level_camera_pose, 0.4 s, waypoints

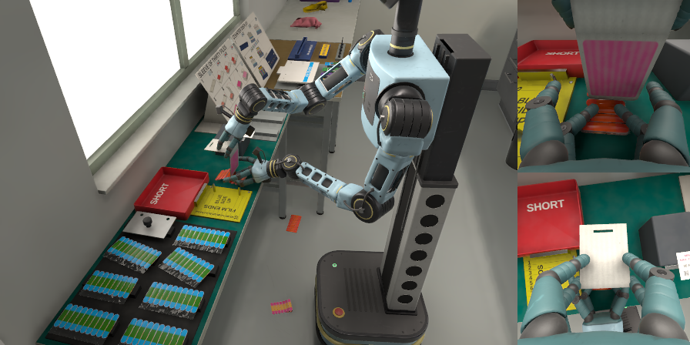R -132 742 1144, -44 88 18, 37 0 93, 43, tips 18 -26 131, 19 33 133, -19 42 132, -19 -37 132. L -111 846 1124, -91 30 28, 29 0 96, 112, tips 19 66 131, 19 -66 131, -19 -15 130, -19 24 130. Base. Camera 1675, -2 60 80, 100 3 0
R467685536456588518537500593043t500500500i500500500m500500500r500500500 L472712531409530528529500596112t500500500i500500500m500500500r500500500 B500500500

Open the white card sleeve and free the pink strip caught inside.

R467684536457588517537500593028i500492499m500492499r500511498 L472713531409531528529500596112i500501500m500503499r500504500
